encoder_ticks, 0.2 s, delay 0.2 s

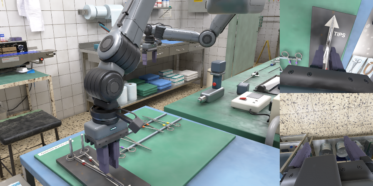R joints 25 -6 -19 77 11 -103 8, 551 -92 972, 0 0 -100, 0 -100 0, 94. L joints 6 90 -107 52 13 37 91, 4 830 921, 0 0 -100, 12 99 0, 20. Torso joints 583. Base. Camera -383 1188 1278, 59 -74 -31, -78 -62 -1
2333,1977,1835,2920,2178,881,2144,94,2117,3067,833,2637,2200,2469,3089,20,583,0,0,2048

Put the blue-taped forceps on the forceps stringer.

2334,1977,1835,2919,2178,881,2144,94,2151,3205,915,2942,2052,2308,2992,20,583,0,0,2048
